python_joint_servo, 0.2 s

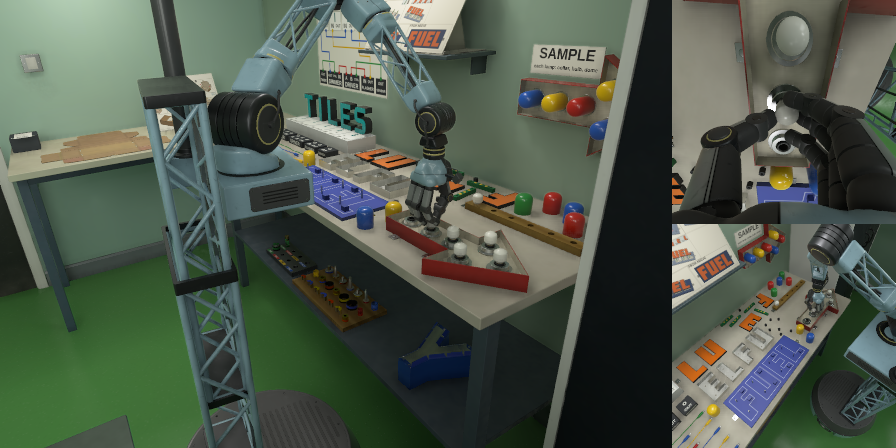R joints -38 50 -51 128 71 39 106, 555 -36 79, 0 0 -100, -99 -14 0, 23, tips 0 -20 175, 30 7 173, 0 26 179, -30 12 175. Torso joints 700. Camera -163 -1074 630, 34 84 -42, 92 -39 -4
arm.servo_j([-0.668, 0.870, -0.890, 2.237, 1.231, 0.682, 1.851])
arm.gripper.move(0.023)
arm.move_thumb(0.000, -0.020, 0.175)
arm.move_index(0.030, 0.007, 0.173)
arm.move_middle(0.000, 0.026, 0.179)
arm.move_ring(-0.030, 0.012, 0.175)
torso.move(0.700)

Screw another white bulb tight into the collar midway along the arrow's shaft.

arm.servo_j([-0.662, 0.877, -0.904, 2.239, 1.239, 0.693, 1.914])
arm.gripper.move(0.008)
arm.move_thumb(0.000, -0.006, 0.169)
arm.move_index(0.030, 0.013, 0.175)
arm.move_middle(0.000, 0.010, 0.174)
